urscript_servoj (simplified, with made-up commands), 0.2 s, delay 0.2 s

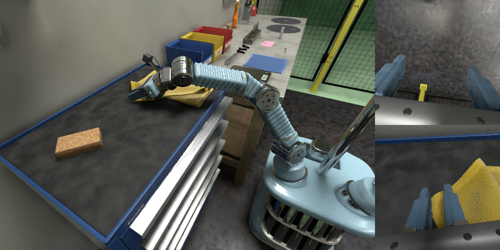R joints 38 12 -9 48 -39 51 -150, 371 -801 980, 23 -84 -49, -96 -27 0, 22. L joints -23 12 2 61 -20 115 18, 424 203 947, 0 0 -100, 0 100 0, 94. Torso joints 245. Camera 781 -333 1346, -65 -38 -66, -49 87 -2
right: servoj([0.6625, 0.2016, -0.1491, 0.8329, -0.6806, 0.8828, -2.6254])
right: rq_move(196)
left: servoj([-0.4090, 0.2116, 0.0292, 1.0561, -0.3555, 2.0031, 0.3087])
left: rq_move(0)
set_torso([0.245])

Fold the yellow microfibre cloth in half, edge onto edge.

right: servoj([0.6741, 0.2077, -0.1472, 0.8209, -0.6597, 0.8984, -2.6462])
right: rq_move(225)
left: servoj([-0.4098, 0.2138, 0.0295, 1.0512, -0.3562, 2.0060, 0.3087])
